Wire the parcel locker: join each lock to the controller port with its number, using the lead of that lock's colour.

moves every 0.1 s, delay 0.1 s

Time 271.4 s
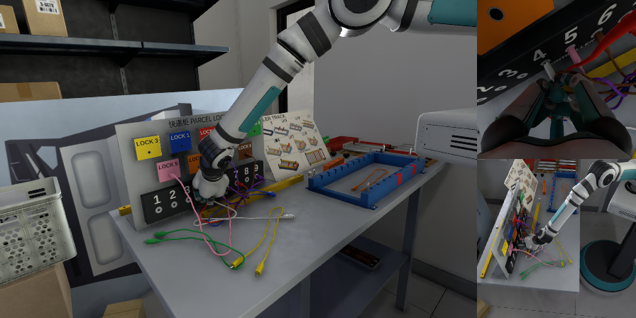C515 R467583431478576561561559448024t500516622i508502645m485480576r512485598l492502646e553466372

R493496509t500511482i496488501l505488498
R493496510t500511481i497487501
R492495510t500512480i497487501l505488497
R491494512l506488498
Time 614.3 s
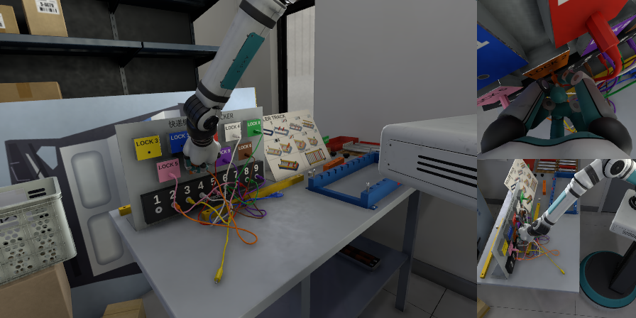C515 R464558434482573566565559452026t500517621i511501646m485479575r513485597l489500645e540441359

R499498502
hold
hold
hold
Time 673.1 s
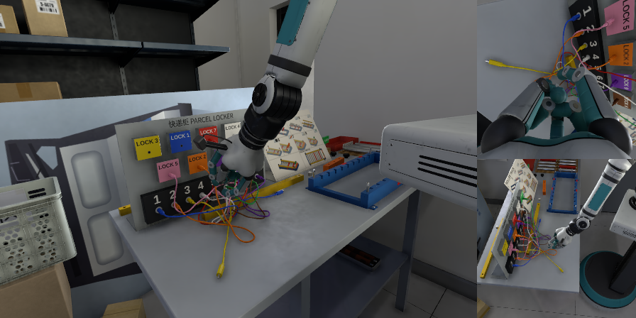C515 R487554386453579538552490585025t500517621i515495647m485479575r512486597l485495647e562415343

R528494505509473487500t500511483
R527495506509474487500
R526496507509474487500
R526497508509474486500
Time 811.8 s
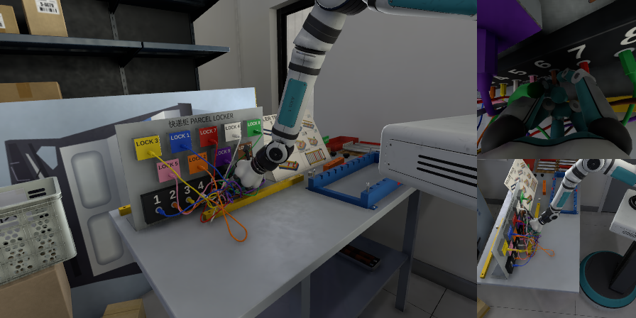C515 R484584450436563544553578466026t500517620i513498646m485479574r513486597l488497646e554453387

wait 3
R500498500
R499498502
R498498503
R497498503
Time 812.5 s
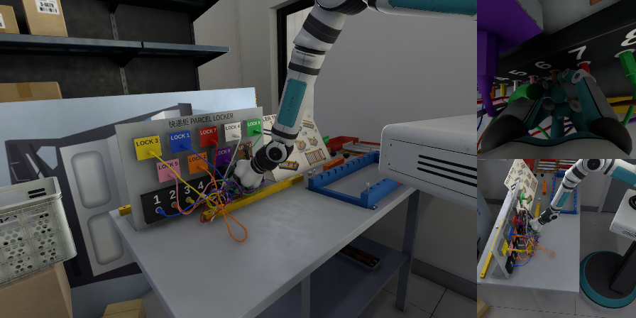C515 R484583451436563544553578466026t500517621i513499646m485479574r513486597l488499645e554453387

R496497504
R496497505
R496497505
R495497506
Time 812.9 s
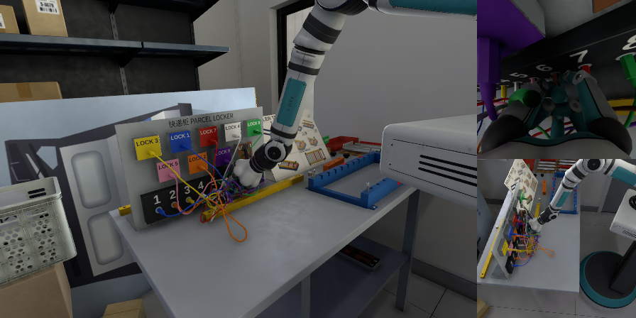C515 R483583451436563544553577466026t500517621i512502644m485479574r513486597l488501645e554454387

R495497507
R494497508
hold
hold
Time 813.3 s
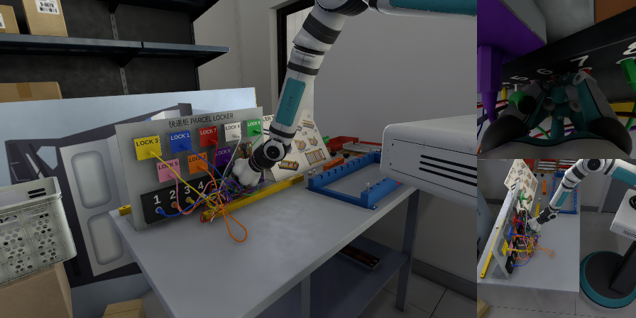C515 R482583452436563544553577466026t500518620i510504643m485479574r513486597l487502645e554454387

hold
R498499501
R501500498t500510482
R502500496t500511480
R504500495
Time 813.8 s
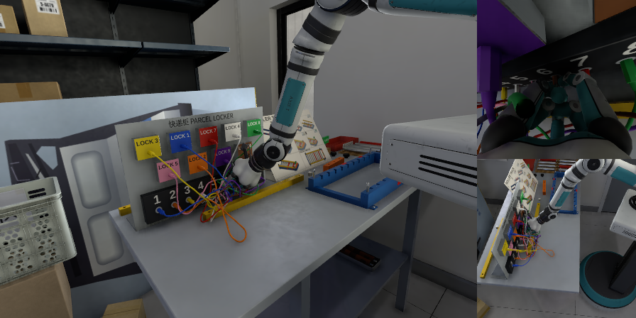C515 R482583452436563544553578466026t500517622i510504643m485479574r513486597l487501645e554454387

R503500496t500511483i485500491l517502489
Rl517505489
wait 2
Rt500511481i508497500l493497500
Rt500511480l492497500
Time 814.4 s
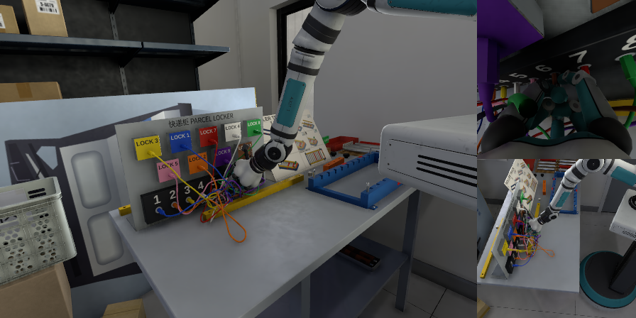C515 R483583451436563544553578466026t500517622i511501644m485479574r513486597l487498646e554454387

Ri508497500l492497500
Rt500511483i507497500l495498500
Ri501497501l501499501
Ri497498502l504500501
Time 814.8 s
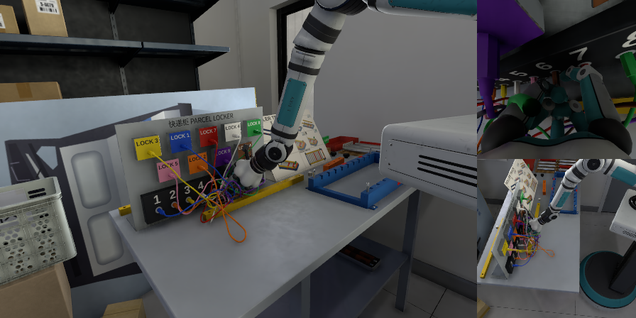C515 R483583451436563544553578466026t500517621i519498644m485479574r513486597l480495645e554453387

Ri495499501
Rt500511481i496499501
Rt500511480
hold
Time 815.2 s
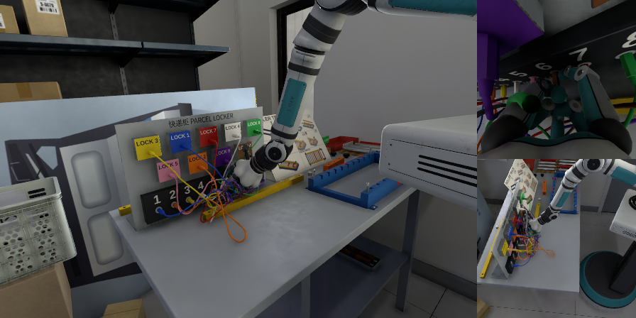C515 R483583451436563544553578466026t500517622i516496646m485479574r513486597l484495646e554454387

Rt500511483
hold
R501498499
R503497497
R505495494t500511481
R508492492t500511480
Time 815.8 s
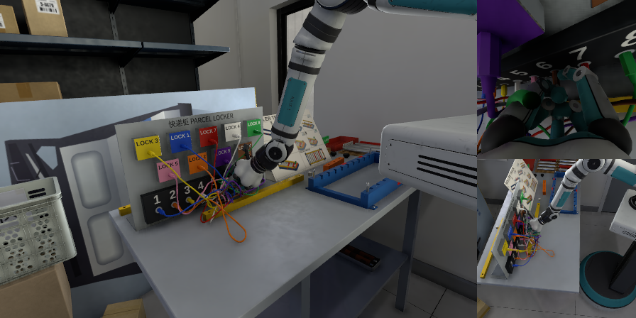C515 R484583450436563544553578466026t500517622i516495646m485479574r513486597l484496646e554453387

R510491491
R511490490t500510483
R512490491
R514491491
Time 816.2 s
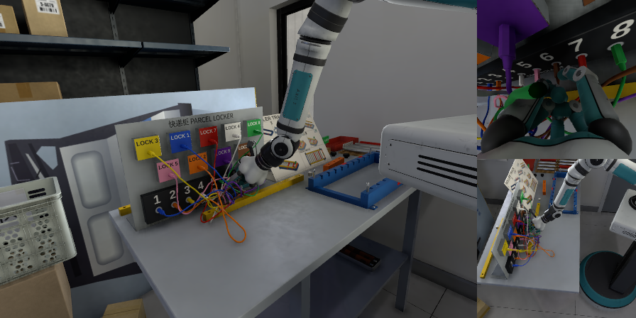C515 R489579446436563544553578466026t500517621i516495646m485479574r513486597l484495646e557447385

R516491491t500511482
R518492490t500511481
R520494489t500511479
R520495488t500511480
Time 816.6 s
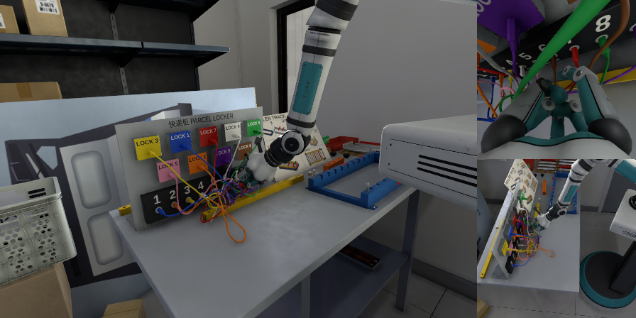C515 R495576443436563544553578466026t500517621i516495646m485479574r513486597l484495646e559443384

R519496488t500511483
R512497493
Ri500500501
R501499499
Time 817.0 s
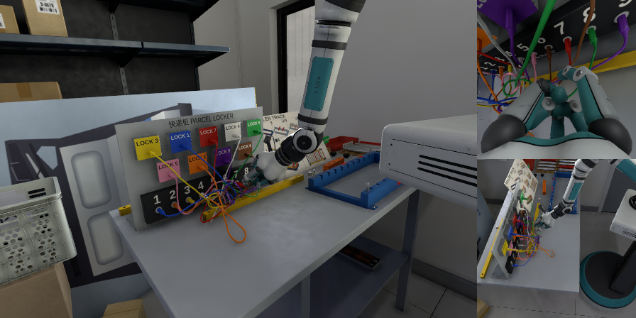C515 R501575439436563544553578466026t500517622i516495647m485479574r513486597l484495646e563440384

Rt500511481
R503498498t500511480
R512493493
R521485487t500511483
R528478482498500500500
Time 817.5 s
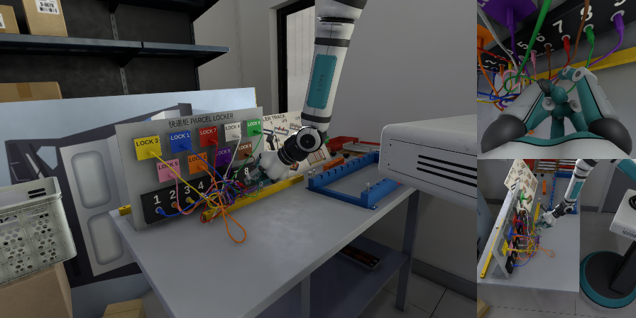C515 R505573437436563544553578466026t500517620i516495647m485479574r513486597l484495646e564438383

R531473481496500500500
R531470481495500500500
R530468482495500500500t500511481
R528467483496499500500t500511480
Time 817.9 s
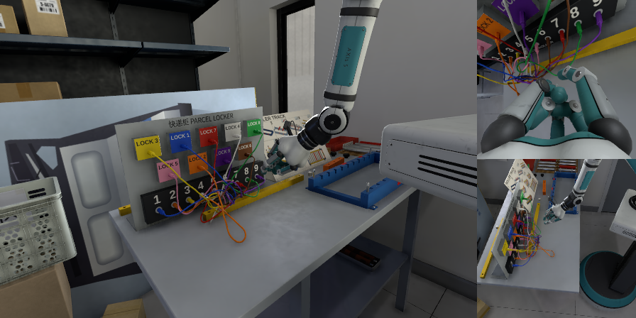C515 R518561430436565540553575461026t500517622i516495647m485479574r513486597l484495646e574426377

R526468484497499500500
R521474487t500511483
R515480491500501500500
R508489495
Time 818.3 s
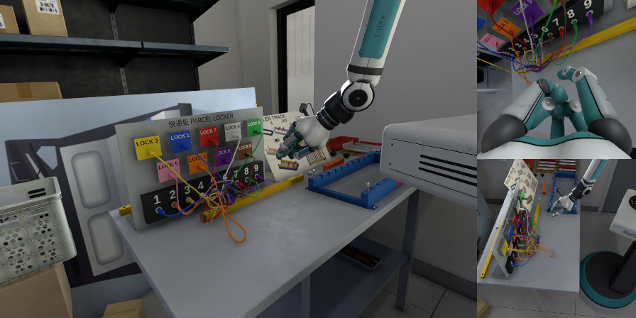C515 R528549424436567538553574459026t500517621i516495647m485479574r513486597l484495646e585414366

R504496498500500500500
Rt500511481
Rt500511480
hold
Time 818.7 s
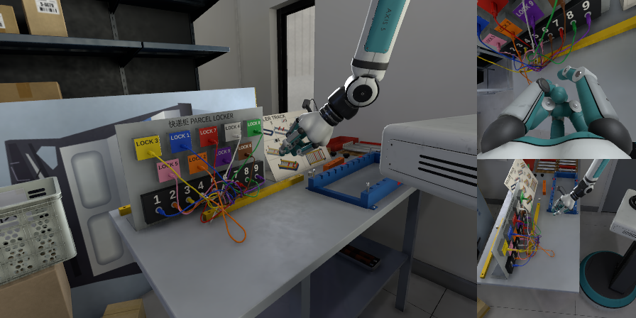C515 R529547423436567538553574459026t500517621i516495647m485479574r513486597l484495646e587412363

Rt500511483
hold
hold
hold
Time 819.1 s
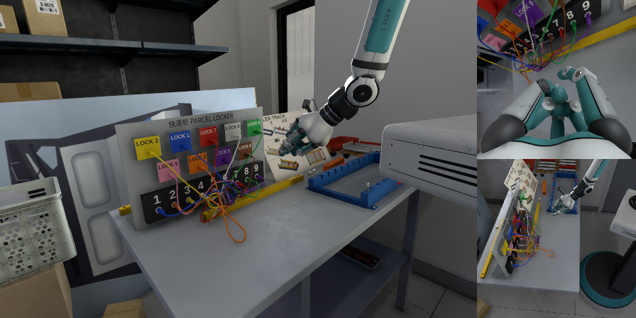C515 R529547423436567538553574459026t500517622i516495647m485479574r513486597l484495646e587412363

Rt500511481
Rt500511480
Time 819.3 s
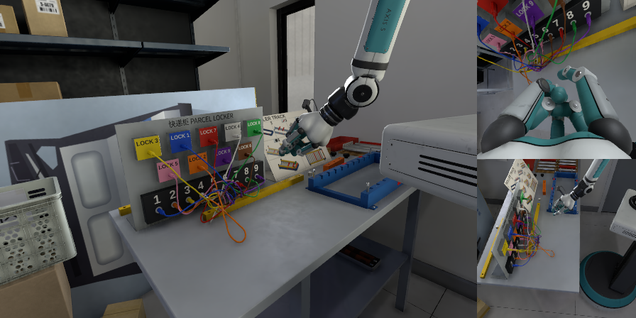C515 R529547423436567538553574459026t500517622i516495647m485479574r513486597l484495646e587412363

hold
Rt500510483
hold
hold
Rt500511482
Rt500511481
Rt500511479
Rt500511480
Rt500511483
hold
hold
hold
Rt500511481
Rt500511480
hold
Rt500511483
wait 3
Rt500511481
Rt500511480
hold
Rt500511483
done
